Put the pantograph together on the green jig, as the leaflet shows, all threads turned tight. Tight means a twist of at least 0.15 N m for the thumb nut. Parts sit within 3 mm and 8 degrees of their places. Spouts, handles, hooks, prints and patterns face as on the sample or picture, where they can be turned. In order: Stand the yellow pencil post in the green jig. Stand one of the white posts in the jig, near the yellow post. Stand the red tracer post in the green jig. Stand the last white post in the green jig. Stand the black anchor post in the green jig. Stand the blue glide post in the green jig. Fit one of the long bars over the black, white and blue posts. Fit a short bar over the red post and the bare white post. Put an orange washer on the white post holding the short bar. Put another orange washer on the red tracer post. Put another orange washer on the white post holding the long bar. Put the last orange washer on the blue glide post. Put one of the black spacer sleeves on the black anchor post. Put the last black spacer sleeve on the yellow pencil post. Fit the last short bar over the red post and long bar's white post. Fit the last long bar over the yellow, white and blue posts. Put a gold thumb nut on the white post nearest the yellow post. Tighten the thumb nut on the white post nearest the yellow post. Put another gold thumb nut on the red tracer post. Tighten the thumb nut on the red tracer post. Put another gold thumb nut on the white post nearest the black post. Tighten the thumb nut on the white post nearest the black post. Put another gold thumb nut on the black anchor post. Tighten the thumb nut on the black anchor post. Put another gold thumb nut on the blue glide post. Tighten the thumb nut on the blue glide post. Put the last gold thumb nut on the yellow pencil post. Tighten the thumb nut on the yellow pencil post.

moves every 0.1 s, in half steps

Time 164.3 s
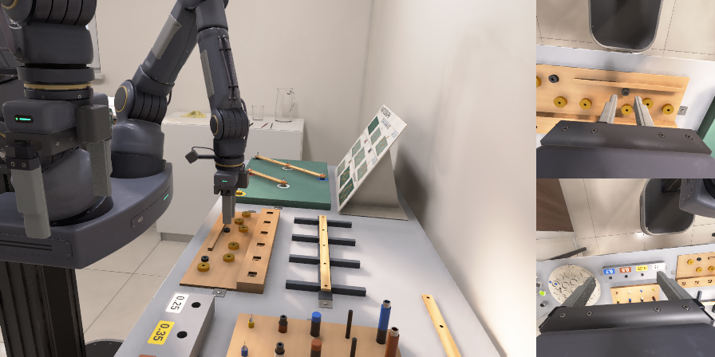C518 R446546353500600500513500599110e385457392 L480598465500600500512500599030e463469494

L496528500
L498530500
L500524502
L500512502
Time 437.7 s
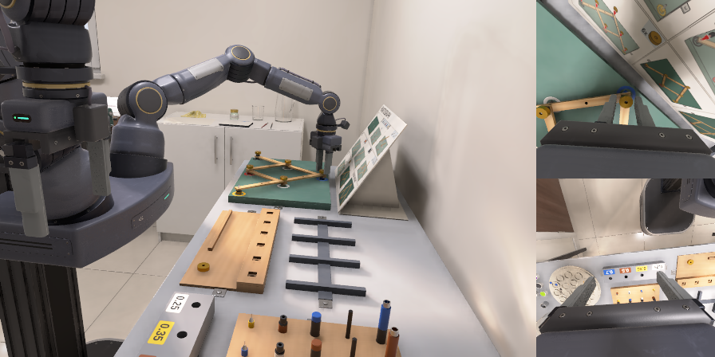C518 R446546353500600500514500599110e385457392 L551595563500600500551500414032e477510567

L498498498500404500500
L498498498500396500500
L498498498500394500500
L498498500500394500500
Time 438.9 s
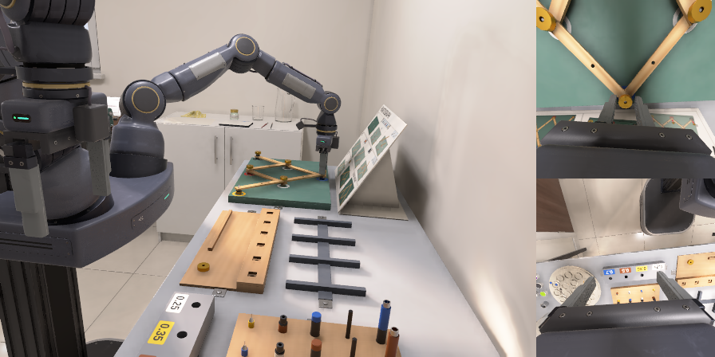C518 R446546353500600500514500599110e385457392 L550595562500600500525500597032e480502558

L498498500500396500500e504494488
L498498500500394500500
L498498500500396500500
L498498498500394500500
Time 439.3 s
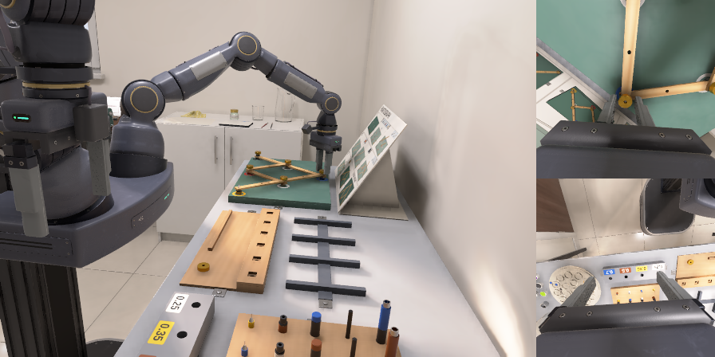C518 R446546353500600500514500599110e385457392 L551595562500600500440500580032e481501555

L498498498500396500500
L498498500500396498500
L498498502500396498500
L498498500500394500500
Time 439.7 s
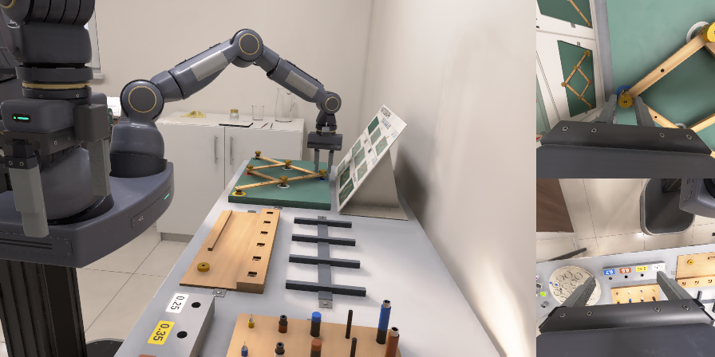C518 R446546353500600500514500599110e385457392 L550595563500600500401500514032e483498550

L500498500500394500500e506500484
L498498500500396500500
L498498500498400500500
L498498498500414500500
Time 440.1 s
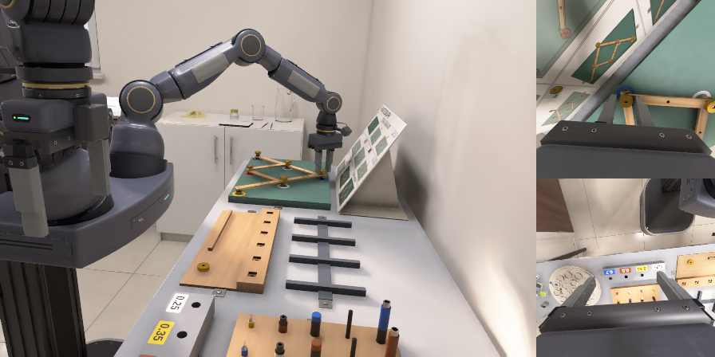C518 R446546353500600500514500599110e385457392 L551595563500600500418500442032e484498546

L498500500500434500500
L498498500500462500500
L498498500500486500500
hold
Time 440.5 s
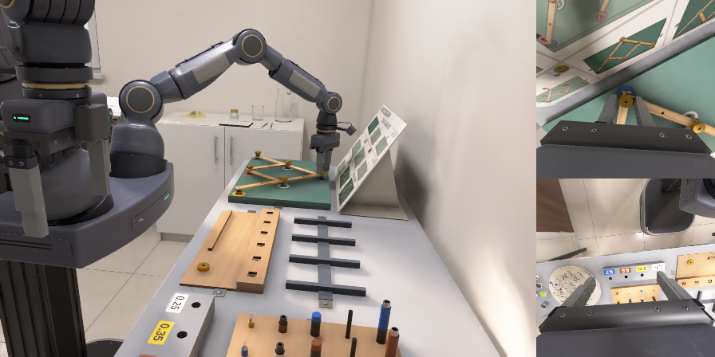C518 R446546353500600500514500599110e385457392 L551595562500600500435500424032e485498544

L498498500500502498468
hold
L498498500500500500500
hold
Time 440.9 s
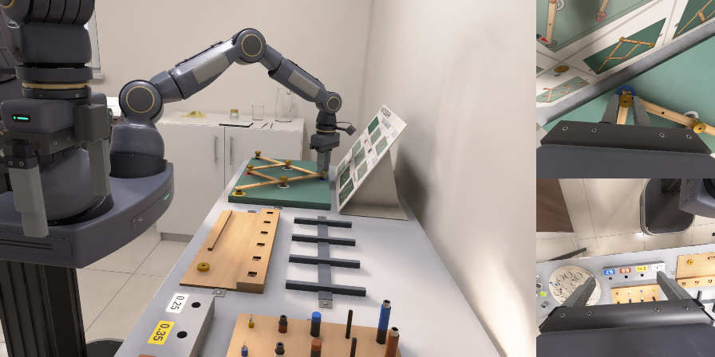C518 R446546353500600500514500599110e385457392 L551595562500600500435500424024e485497544

hold
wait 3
L498500500500526500500
L498500500500556500500
L498500500500582500500
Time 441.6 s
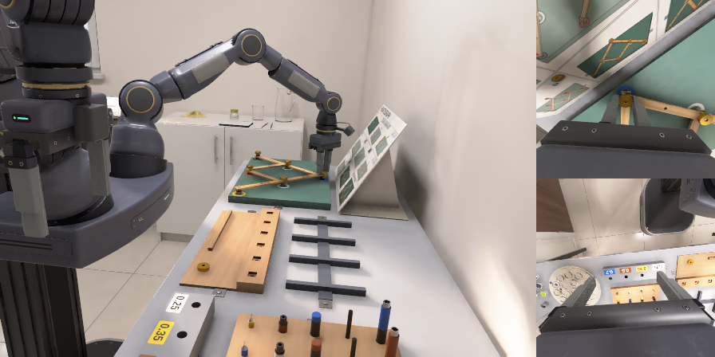C518 R446546353500600500514500599110e385457392 L551595562500600500421500439024e485498545

L498500500500596500500
L498500500500604500500
L498500500500604500500
L498500500500604500500e493510526
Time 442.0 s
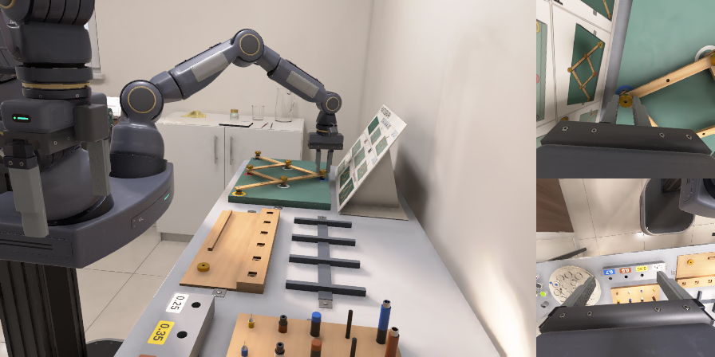C518 R446546353500600500514500599110e385457392 L551595562500600500400500500024e483498549

L498500500500606500500
L498500500500606500500
L498500500500606500500
L498500500500606500500
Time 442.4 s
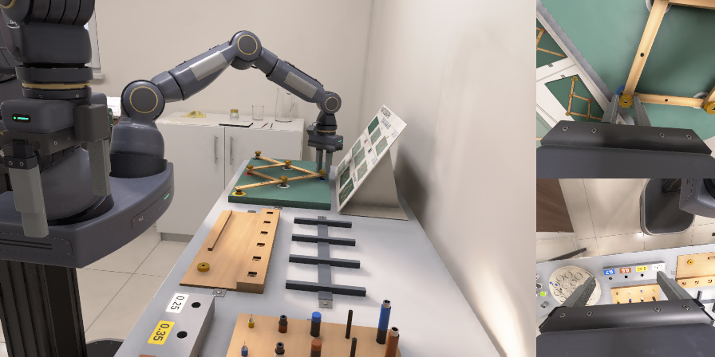C518 R446546353500600500514500599110e385457392 L551595562501600500437500578024e481500554

L498500500500606500500
L498500500502606500500
L496500500502604500500
L496500500500604500500e493514522
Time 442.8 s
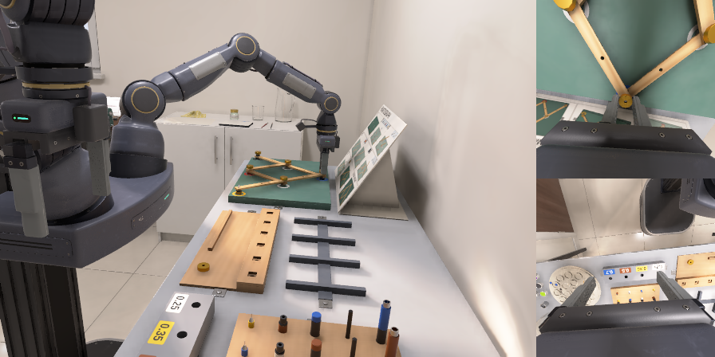C518 R446546353500600500514500599110e385457392 L551595562500600500502500600024e480502557

L498500500500606500500
L498500500500606500500
L498500500502606500500
L498500502500606500500
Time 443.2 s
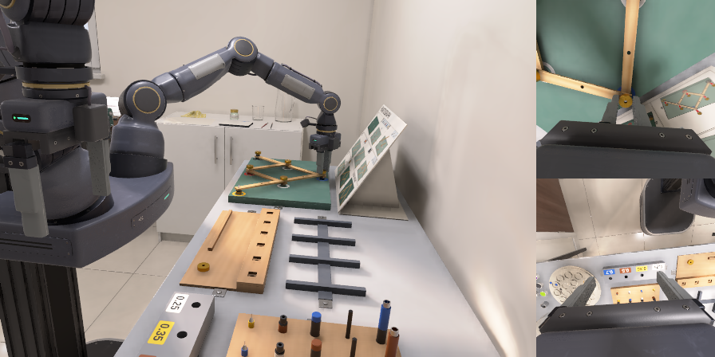C518 R446546353500600500514500599110e385457392 L551595562500600500573500569024e479504561

L498500502500604500500
L498500500500604500500
L498500500502604500500e494516516
L498500500500606498500
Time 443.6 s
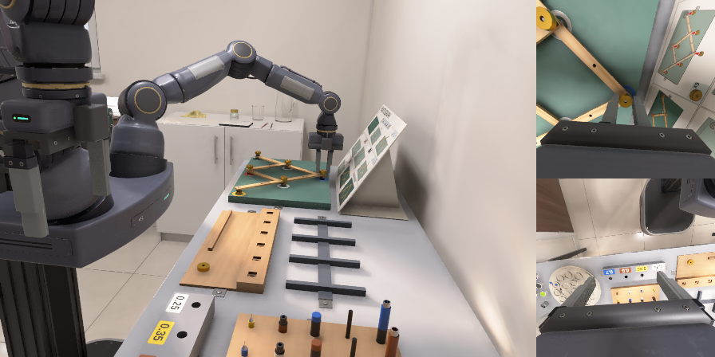C518 R446546353500600500514500599110e385457392 L551595562500600500599500486024e478507564

L498500500500604500500
L498500500500606500500
L498500500500602500500
L498500500500588500500
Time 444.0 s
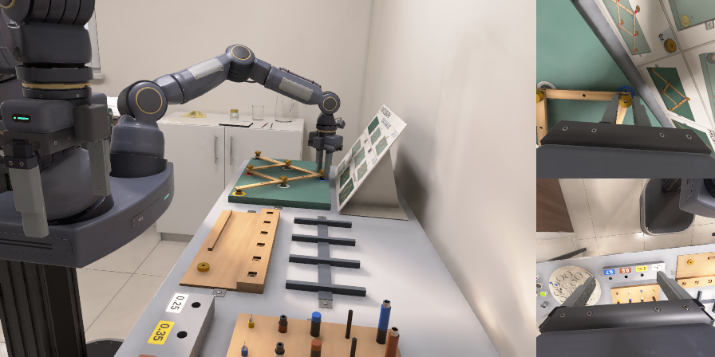C518 R446546353500600500514500599110e385457392 L551595562500600500560500420024e477510567

L498500500500566500510
L498500500500536500508
L498500500500512500500
hold
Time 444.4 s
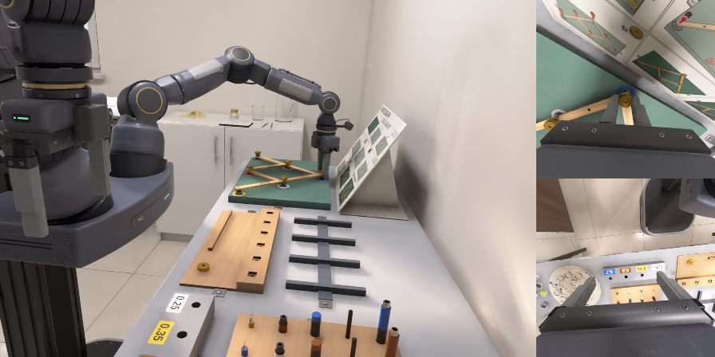C518 R446546353500600500514500599110e385457392 L551595562500600500533500405024e477511568

hold
hold
L498496500500496498500
L498496500500474500500
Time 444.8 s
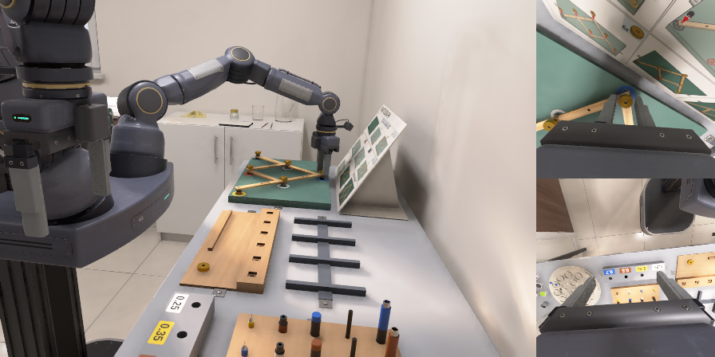C518 R446546353500600500514500599110e385457392 L550596562500600500534500406032e477511568

L498498500500448500500
L500498498500420500500e504498494
L498498500500404500500
L498498500500396500500
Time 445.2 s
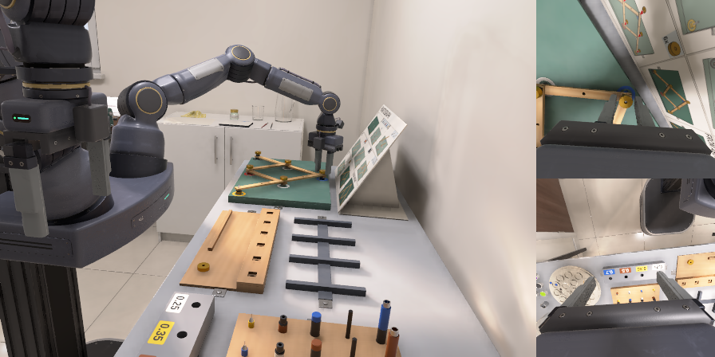C518 R446546353500600500514500599110e385457392 L550596563500600500578500437032e477509566

L498498498500396500500
L500498498500394500500
L498498500500394500500
L498496500500394500500
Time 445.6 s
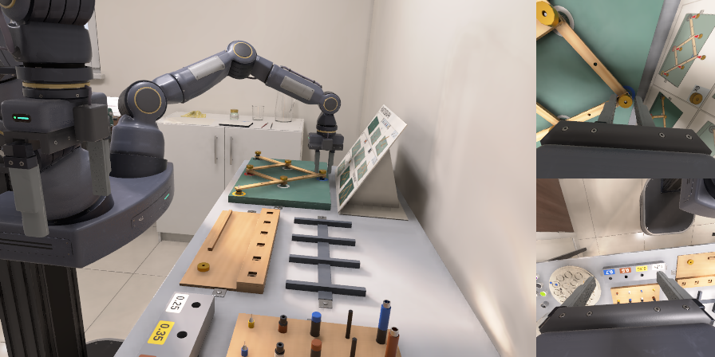C518 R446546353500600500514500599110e385457392 L551596562500600500599500511032e478506563

L498498500500394500500e504492490
L498498500500396500500
L498500500500396500500
L498498500500394500500
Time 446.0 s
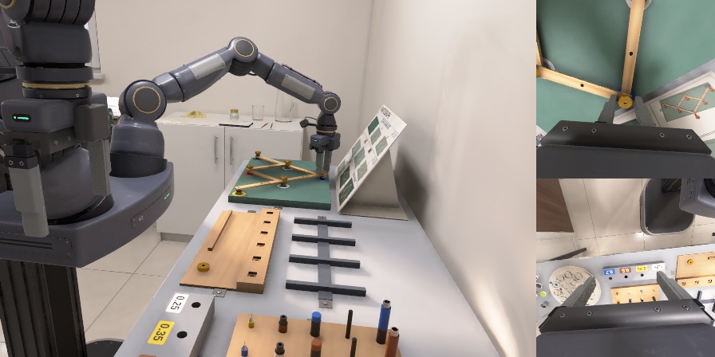C518 R446546353500600500514500599110e385457392 L551596562500600500561500579032e479504560

L498498500500396500500
L498498500500394500500
L498498500500396500500
L498498500500394500500e504494486
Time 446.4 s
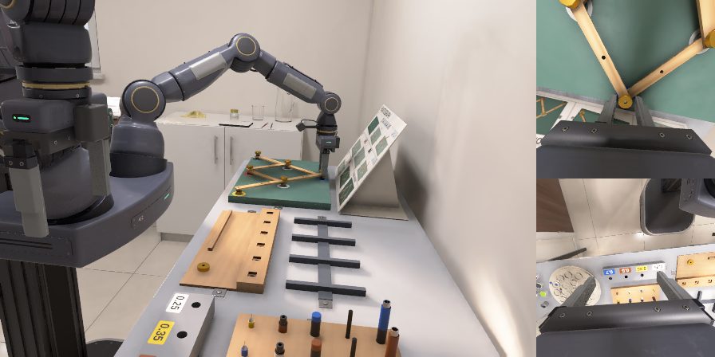C518 R446546353500600500514500599110e385457392 L551596562500600500488500599032e481501556

L498498500500394500500
L498498500500396500500
L498498500500396500500
L498498500500396500500
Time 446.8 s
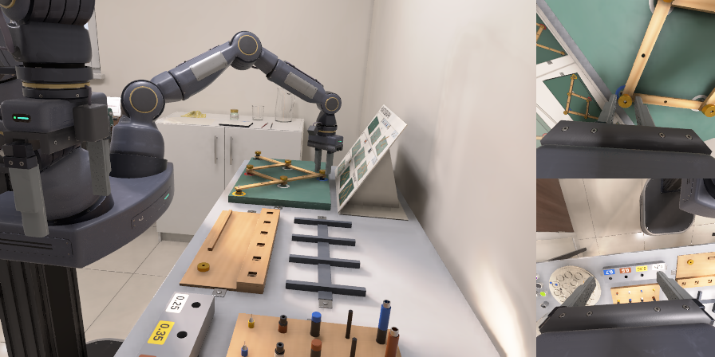C518 R446546353500600500514500599110e385457392 L550596562500600500421500561032e482500553

L498498500500394500500
L498498498500396500500
L498498498500394500500e506496484
L498498500500392500500
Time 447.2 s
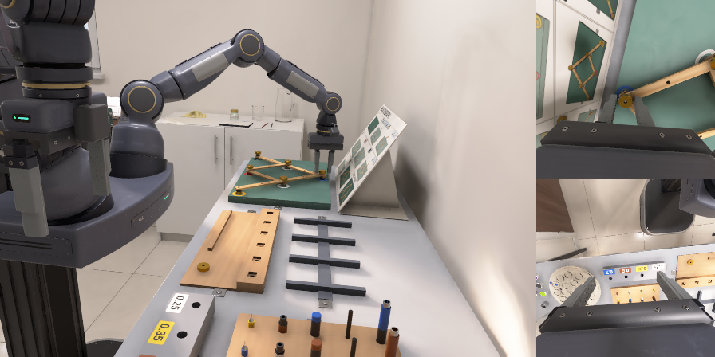C518 R446546353500600500514500599110e385457392 L551596562500600500401500485032e484498548

L498498500500398500500
L500498500500412498500
L498498500500436498500
L498498500500464500500
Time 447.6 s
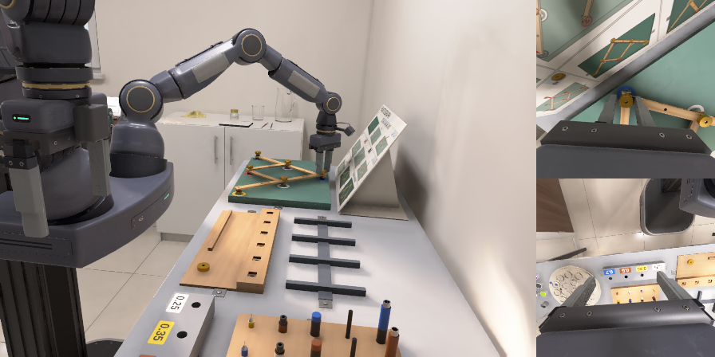C518 R446546353500600500514500599110e385457392 L551596562500600500427500432032e485497545

hold
hold
L498498500500500500468
hold
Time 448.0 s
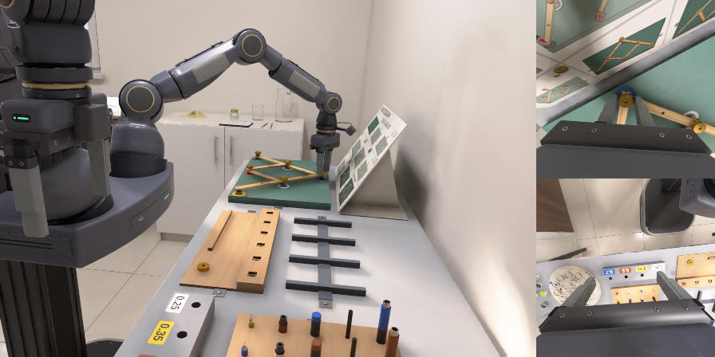C518 R446546353500600500514500599110e385457392 L551595562500600500435500424032e485497544

hold
hold
hold
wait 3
L498500500500526500500
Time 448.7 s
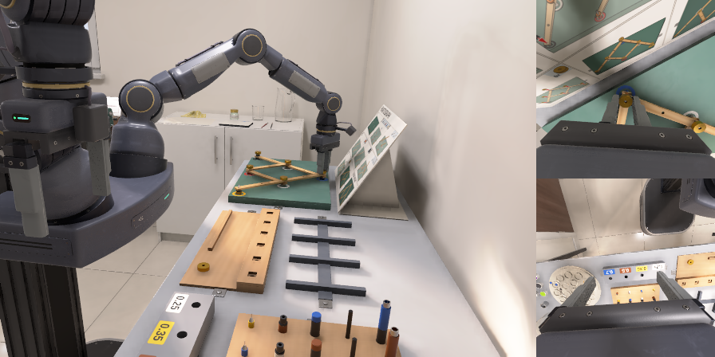C518 R446546353500600500514500599110e385457392 L551595562500600500434500424024e485498544

L498500500500556500500
L498500500500580500500
L498500500500594500500
L498500500500602500500
